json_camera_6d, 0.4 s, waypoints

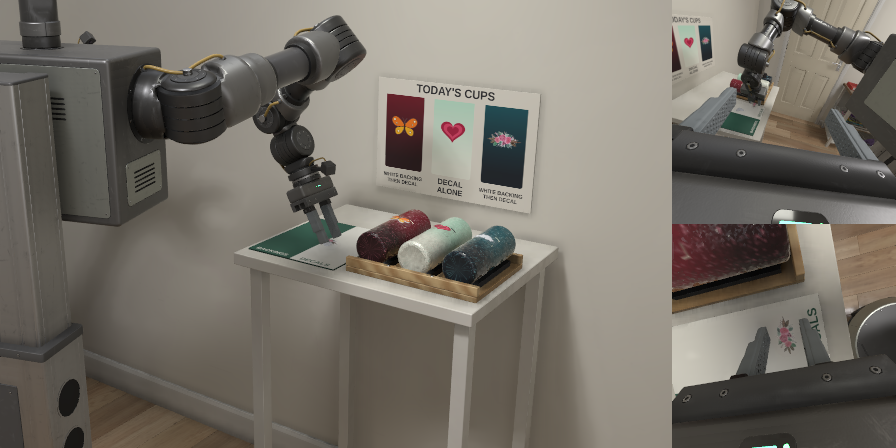R -15 24 1843, 38 92 3, -56 25 -79, 37. L -458 -307 1878, 88 22 -42, -47 25 -85, 110. Base. Camera 640, 1 -95 -31
{"right": {"position": [-0.015, 0.024, 1.843], "rotation": [0.737, -0.285, -0.612, -0.558, 0.254, -0.790], "gripper": 0.037}, "left": {"position": [-0.458, -0.307, 1.878], "rotation": [0.082, -0.943, -0.322, -0.468, 0.249, -0.848], "gripper": 0.110}, "base": [0.000, 0.000, 0.000]}

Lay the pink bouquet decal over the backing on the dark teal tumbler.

{"right": {"position": [0.080, -0.035, 1.791], "rotation": [0.737, -0.285, -0.612, -0.559, 0.253, -0.790], "gripper": 0.035}, "left": {"position": [-0.458, -0.307, 1.877], "rotation": [0.082, -0.943, -0.323, -0.467, 0.249, -0.848], "gripper": 0.110}, "base": [0.000, 0.000, 0.000]}
